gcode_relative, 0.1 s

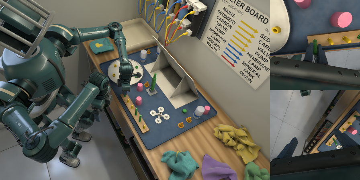R 408 -82 1095, 0 0 -100, 0 100 0, 110. L 439 170 916, 0 0 -100, 41 -91 0, 11. Base. Camera 640 -503 1877, -12 59 -80, 96 27 6

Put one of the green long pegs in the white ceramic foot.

T2 G91 G1 X0.1 Y-0.1 Z9.9 A0.0 B0.0 C0.0 S0.0
